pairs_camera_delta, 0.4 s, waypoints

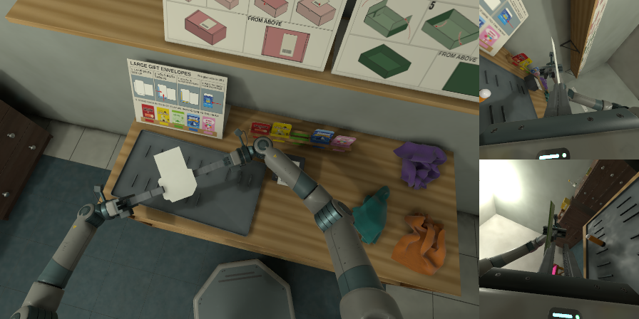R -157 50 956, -93 36 -4, -3 2 100, 19. L -272 107 921, 94 -35 -1, -2 -1 -100, 0. Base. Camera 1131, 1 -36 -93

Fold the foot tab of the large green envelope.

R: position x=+0 y=+0 z=+0 rotation rx=+0.0 ry=+0.1 rz=+0.0 | L: position x=-19 y=-4 z=+7 rotation rx=-0.5 ry=-2.2 rz=+0.0 | base forward=+0 left=+0 turn_left=+0.0
